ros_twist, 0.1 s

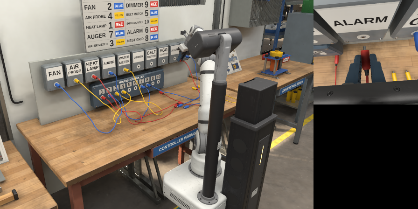R 583 -343 221, 56 -1 -83, -1 -100 0, 14. Base. Camera -616 932 661, 68 -61 -40, -67 -75 1

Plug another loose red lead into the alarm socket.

twist: {linear: {x: 0.028, y: 0.000, z: 0.010}, angular: {x: 0.00, y: 0.00, z: 0.00}}
gripper: {position: 0.000}
cmd_vel: {linear: {x: 0.000, y: 0.000}, angular: {z: 0.00}}
